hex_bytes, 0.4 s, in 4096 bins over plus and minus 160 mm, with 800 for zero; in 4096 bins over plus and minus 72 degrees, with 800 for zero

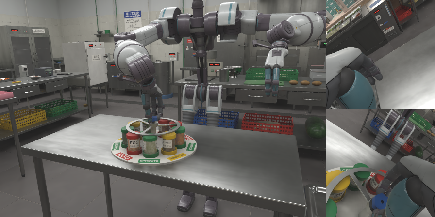R -55 311 1041, -1 100 0, 43 1 90, 28, tips 21 33 153, 30 83 154, 6 81 154. L 429 197 999, 0 100 0, 38 0 92, 75, tips 21 -11 153, 30 -105 155, 6 -106 155. Base. Camera 445, -1 25 97, 100 3 0

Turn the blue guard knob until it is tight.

7FE7F98037F4808CC9E388008008008008008008008008008008008008008008005EC800800800800800800800800800800800800
